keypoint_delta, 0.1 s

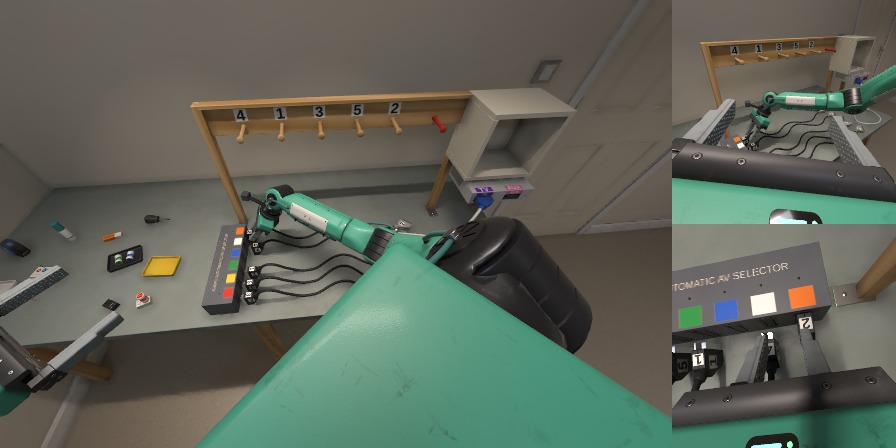R -297 711 581, -60 80 -5, -10 -1 99, 38. L -353 332 154, 49 7 87, 86 16 -49, 110. Camera 803, 0 75 66, 100 0 0

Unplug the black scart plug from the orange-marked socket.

R487514525499499500499499500 L499500501
